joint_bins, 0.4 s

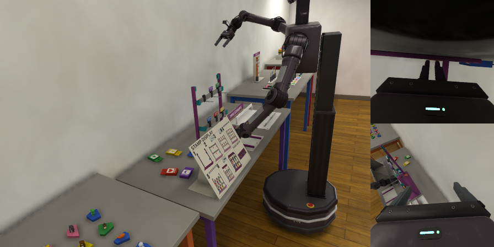R joints 116 60 -94 90 -59 23 83, 628 -223 582, 51 54 -66, 75 -66 4, 110. L joints 14 35 -55 52 23 10 -123, 582 324 18, 91 -14 -39, 15 99 0, 13. Torso joints 847. Base. Camera 39 1716 800, 41 -82 -39, -91 -40 -11

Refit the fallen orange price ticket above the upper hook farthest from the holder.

128 128 128 128 128 128 128 255 131 129 125 126 127 130 124 31 128 128 128 128
